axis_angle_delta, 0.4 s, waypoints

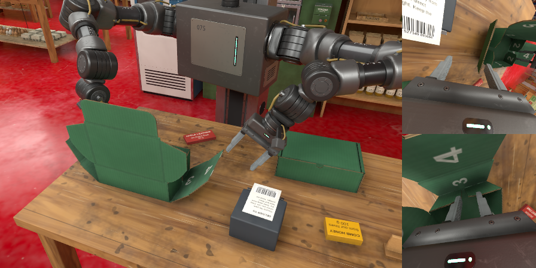R 534 -137 84, -16 -4 -99, -97 -19 16, 34. L 412 264 137, 25 -49 -84, 20 -82 54, 75. Base. Camera 1038 535 665, -69 -45 -56, -55 83 1

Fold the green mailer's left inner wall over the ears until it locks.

right position: 0.3 0.0 -1.2; rotation: 0.46 0.83 0.33 0.8; gripper: 3.6
left position: 2.5 -3.8 -5.5; rotation: -0.92 -0.38 0.10 12.3
base: 0.0 0.0 0.0
